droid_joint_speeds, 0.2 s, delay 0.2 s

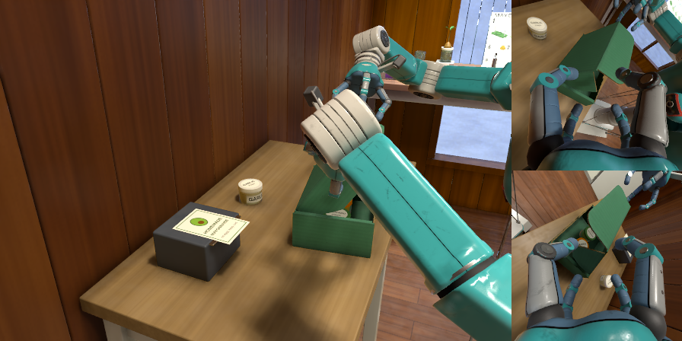R joints 51 67 -21 113 116 -65 51, 446 -181 199, 16 83 -54, 98 -9 16, 71, tips 0 -43 123, 42 0 123, 0 42 123, -42 0 123. L joints 67 47 -31 90 -63 78 -53, 487 94 204, -10 -83 -54, -24 -51 83, 72, tips 0 43 123, 42 0 123, 0 -42 123, -42 0 123. Torso joints 371. Base. Camera 537 741 486, 13 -90 -42, -99 -14 -2

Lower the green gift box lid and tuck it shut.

[0.14, -0.03, -0.08, -0.08, -0.05, -0.02, 0.15, 0.35, 0.000, -0.038, 0.001, 0.043, 0.000, 0.000, 0.000, 0.043, 0.000, -0.043, 0.000, 0.005, 0.10, -0.02, -0.03, 0.01, -0.04, 0.02, 0.02, 0.43, 0.000, 0.000, 0.000, 0.000, 0.000, 0.000, 0.000, 0.000, 0.000, 0.000, 0.000, 0.000, 0.000, 0.000, 0.000, 0.00]
